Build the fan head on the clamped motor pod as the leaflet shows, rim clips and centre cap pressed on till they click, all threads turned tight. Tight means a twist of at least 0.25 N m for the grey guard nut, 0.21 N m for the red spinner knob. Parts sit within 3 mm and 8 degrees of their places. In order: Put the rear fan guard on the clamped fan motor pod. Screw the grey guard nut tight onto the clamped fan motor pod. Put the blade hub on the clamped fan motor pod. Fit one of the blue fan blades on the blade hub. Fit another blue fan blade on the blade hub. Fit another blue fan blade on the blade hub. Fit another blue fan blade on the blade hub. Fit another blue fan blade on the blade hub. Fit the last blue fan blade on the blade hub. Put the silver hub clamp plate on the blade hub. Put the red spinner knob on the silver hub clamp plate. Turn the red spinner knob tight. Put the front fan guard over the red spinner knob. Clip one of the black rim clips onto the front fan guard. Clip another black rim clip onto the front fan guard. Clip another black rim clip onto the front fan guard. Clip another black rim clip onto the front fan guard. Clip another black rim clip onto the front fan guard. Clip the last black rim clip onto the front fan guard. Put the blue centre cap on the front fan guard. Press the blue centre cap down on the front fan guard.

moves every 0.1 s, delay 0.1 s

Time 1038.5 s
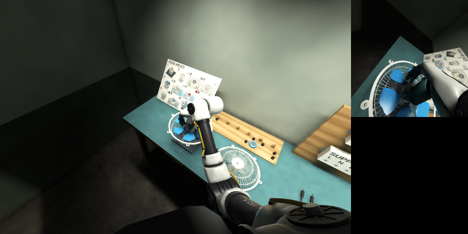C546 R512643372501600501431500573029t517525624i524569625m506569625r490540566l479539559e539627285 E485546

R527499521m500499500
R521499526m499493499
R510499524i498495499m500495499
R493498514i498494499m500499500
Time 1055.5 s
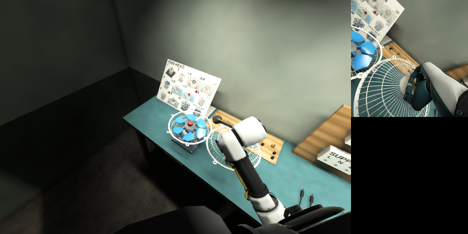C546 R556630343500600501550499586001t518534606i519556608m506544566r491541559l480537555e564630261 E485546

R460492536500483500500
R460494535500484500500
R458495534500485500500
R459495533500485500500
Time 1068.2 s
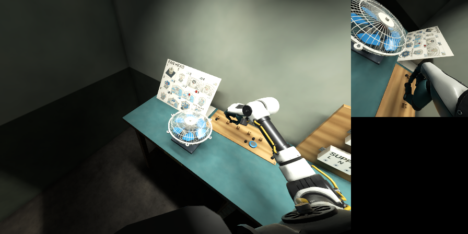C546 R565643384510598515437494578002t518534606i518557609m507545563r490542556l478542551e584612281 E485546

R445488512503504499500
R448494510503505497500
R465502506501504496500
R482507502500502496500
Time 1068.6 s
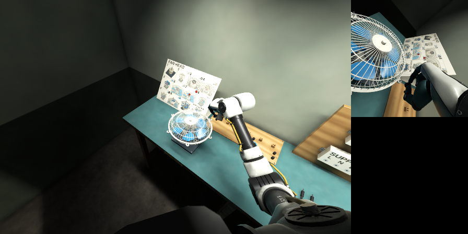C546 R546641388514597518442494581002t518534606i518557609m507545563r490542556l478542551e562622287 E485546

R495507500
R498503499500501499500
hold
hold
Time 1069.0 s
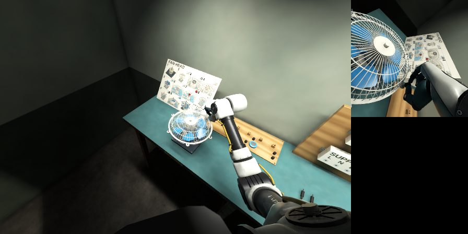C546 R545643388516597517443495582002t518534606i518557609m507545563r490542556l478542551e558623287 E485546

hold
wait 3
Rt500506498i502493495r500501499
hold
hold
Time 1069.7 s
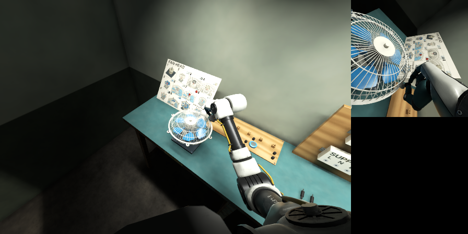C546 R545643388516597517443495582002t518534606i519557608m507545563r490542556l478542551e558623287 E485546

R500499500
R500500500499500502500
R501501501498500502500
R500502500
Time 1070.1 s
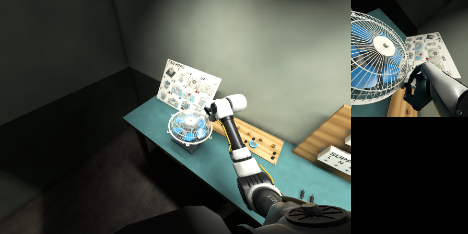C546 R545644389515598516443495582002t518534606i519557608m507545563r490543556l478542551e559622288 E485546

R499503499
R499503499
R499503499
R499503499
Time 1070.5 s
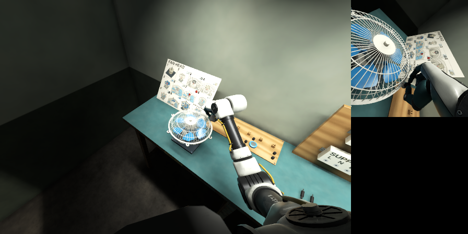C546 R545645389514598515443496582002t518534606i519557608m507545563r490543556l478542551e558622287 E485546

R499502499
hold
hold
R500500498t501511495i501489493m500500501r500500501l501499501
